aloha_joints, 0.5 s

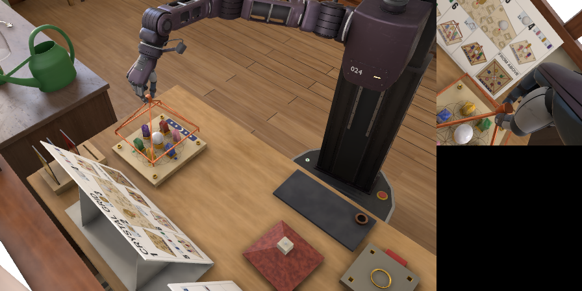R joints 114 61 -107 60 99 -62 -3, 584 -448 229, 0 0 -100, 100 0 0, 4, tips 13 27 104, 13 51 105, 6 37 54, -8 34 50, -17 32 46. Torso joints 571. Base. Camera 1073 186 881, -52 -42 -75, -59 81 -5
[1.982, 1.072, -1.860, 1.049, 1.731, -1.088, -0.050, 0.05, 0.013, 0.027, 0.104, 0.013, 0.051, 0.105, 0.006, 0.037, 0.054, -0.008, 0.034, 0.050, -0.017, 0.032, 0.046, 0.571, 0.000, 0.000, 0.000]

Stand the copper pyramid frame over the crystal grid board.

[1.901, 1.110, -1.849, 1.061, 1.734, -1.014, -0.080, 0.00, 0.014, 0.039, 0.100, 0.015, 0.039, 0.101, 0.006, 0.037, 0.054, -0.008, 0.034, 0.049, -0.017, 0.032, 0.046, 0.571, 0.000, 0.000, 0.000]
